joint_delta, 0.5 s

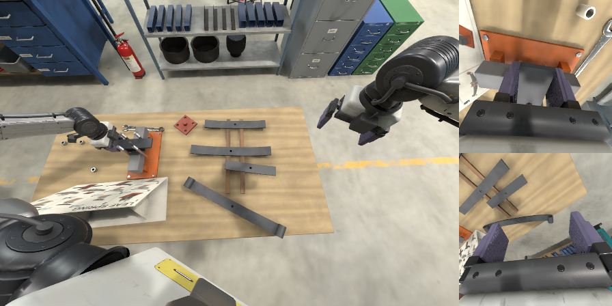R joints 112 31 -108 98 -72 82 -117, 529 -131 1237, 0 0 -100, 0 -100 0, 94. L joints 32 100 -78 107 84 -45 -49, 254 599 956, 0 1 -100, 86 50 0, 45. Torso joints 471. Base. Camera 210 26 1595, 33 17 -93, 46 -89 0

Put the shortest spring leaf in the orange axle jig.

L487472486474490528502490 B500500500
